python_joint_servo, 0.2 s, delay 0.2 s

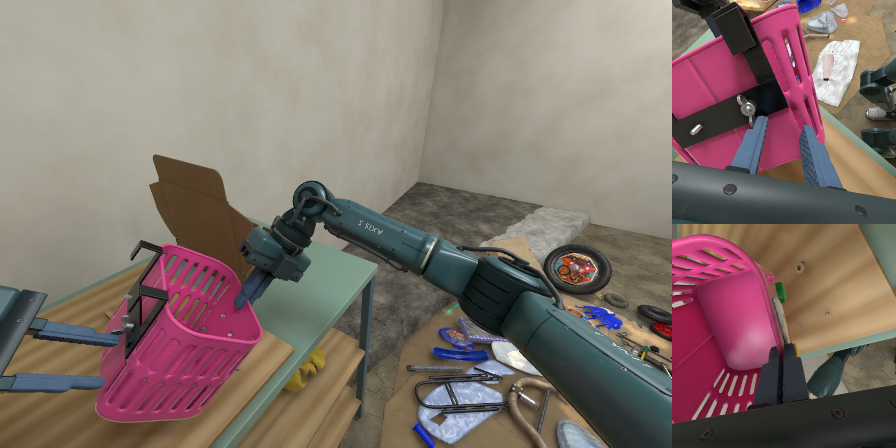R joints 76 8 -67 66 -73 81 -151, 484 98 163, -29 63 -72, 30 -65 -69, 2. L joints 95 94 -88 132 117 -56 -70, 359 239 207, 30 -64 -71, -90 4 -43, 34. Torso joints 379. Base. Camera 120 -12 504, 87 -12 -48, -13 -99 0
right.servo_j([1.323, 0.147, -1.176, 1.158, -1.276, 1.406, -2.637])
right.gripper.move(0.002)
left.servo_j([1.655, 1.639, -1.531, 2.299, 2.039, -0.976, -1.217])
left.gripper.move(0.034)
torso.move(0.379)
base.move(0.000, 0.000, 0.000)

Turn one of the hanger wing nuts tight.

right.servo_j([1.317, 0.149, -1.169, 1.157, -1.266, 1.408, -2.648])
right.gripper.move(0.000)
left.servo_j([1.663, 1.553, -1.503, 2.222, 2.045, -0.997, -1.095])
